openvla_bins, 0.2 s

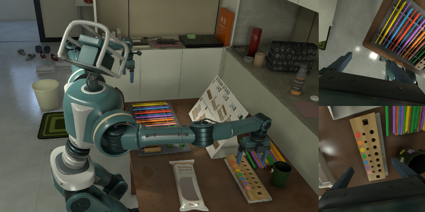R 410 243 1334, -5 85 52, 98 -6 19, 110. L -191 -177 1801, -4 85 52, 45 48 -75, 110. Base. Camera 1766, 4 -85 -52

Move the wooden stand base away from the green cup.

128 134 131 128 128 128 236 128 128 128 128 128 128 255 128 128 128
